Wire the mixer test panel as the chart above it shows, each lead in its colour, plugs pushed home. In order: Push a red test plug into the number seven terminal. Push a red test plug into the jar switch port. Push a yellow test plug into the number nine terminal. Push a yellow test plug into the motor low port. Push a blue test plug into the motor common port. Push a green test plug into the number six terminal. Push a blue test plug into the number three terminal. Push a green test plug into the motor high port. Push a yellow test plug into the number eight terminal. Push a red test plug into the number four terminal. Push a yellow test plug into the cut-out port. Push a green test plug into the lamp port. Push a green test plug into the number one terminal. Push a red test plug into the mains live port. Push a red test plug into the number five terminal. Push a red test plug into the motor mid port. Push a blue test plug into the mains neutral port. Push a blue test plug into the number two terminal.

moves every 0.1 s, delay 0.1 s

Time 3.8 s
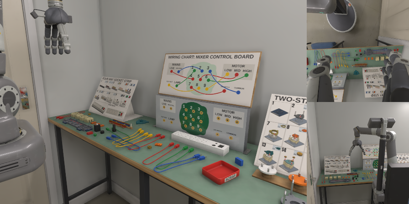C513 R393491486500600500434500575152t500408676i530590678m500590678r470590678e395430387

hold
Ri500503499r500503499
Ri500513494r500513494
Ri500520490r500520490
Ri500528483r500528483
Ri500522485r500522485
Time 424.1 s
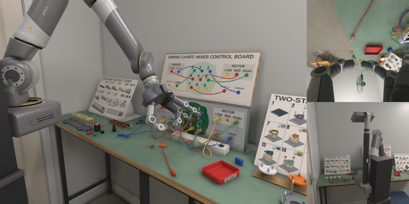C513 R515566421535584458585492552017t500479658i530625657m500519660r470624657e430433441

R500544495500512500500
R500547497500508499500
R500544498500504499500e526528522
R499535500
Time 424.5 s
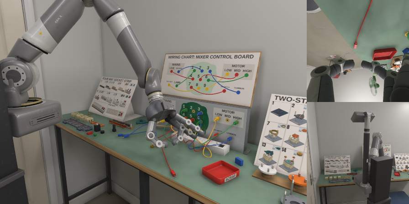C513 R515585418527584452592491537017t500479658i530625657m500519660r470624657e444445450

R499525501500500500500
R500512501
hold
hold
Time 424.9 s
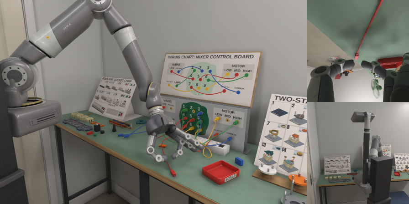C513 R515594419527584452593491537017t500479658i530625657m500519660r470624657e448450453

hold
R501507497500501500500
R503513494500502500500
R503516494500502500500
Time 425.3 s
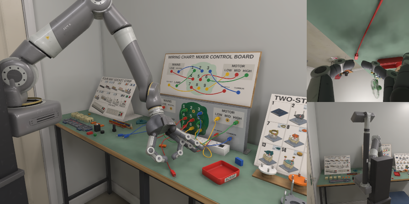C513 R515596418526584452593491536017t500479658i530625657m500519660r470624657e450452453

R502515494500502500500
R502512494
R502508495
R501504497
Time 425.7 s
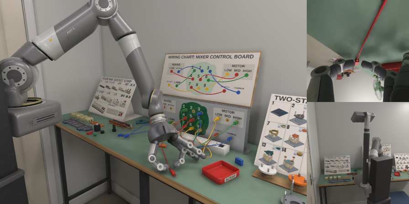C513 R516602415525583451594492534017t500479658i530625657m500519660r470624657e454457454

hold
hold
hold
Rt500503500m500496500
Rt500504500m500495500
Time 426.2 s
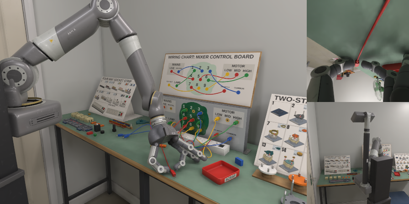C513 R517602415525584451594491534017t500479658i530625657m500519660r470624657e454457454

Rm500495500
Rt500504500m500495500
Rt500504500m500495500
Rt500504500m500495500
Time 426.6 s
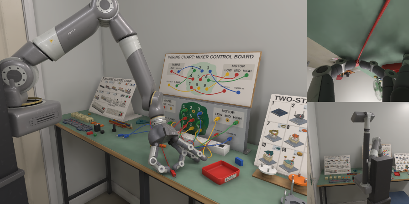C513 R517602415525584451594491534006t500483659i530625657m500513660r470624657e454457454

Rt500502498i500499501m500496497
Ri500497503m500495496r500496503
Rt500504497i500496503m500493496r500495505
Rr500494505
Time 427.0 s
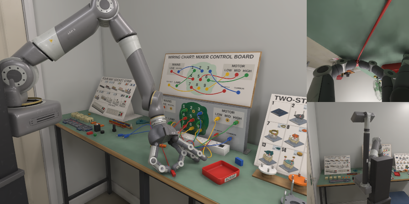C513 R516602415525584451594491534005t500484658i530623659m500512660r470622659e454457454

Rt500505498i500497502m500493497r500495504
Ri500494505m500492497r500496503
R500499500t500506497i500494505m500491496r500495503
R500495500i500493505r500495504
